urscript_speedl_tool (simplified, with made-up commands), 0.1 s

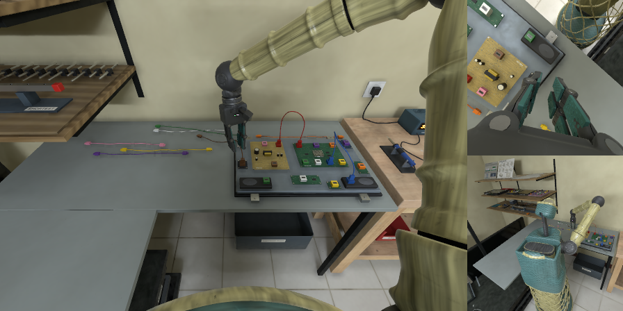R 10 465 572, 10 98 -17, -92 2 -38, 24. Base. Head -12 42. Camera 1491, 0 67 74, 100 0 0

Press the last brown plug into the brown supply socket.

speedl(in_tool([-0.105, -0.005, -0.004, 0.33, 0.23, -1.08]), a=5)
rq_move(164)
set_base([0.000, 0.000, 0.00])
set_head([0.00, 0.00])
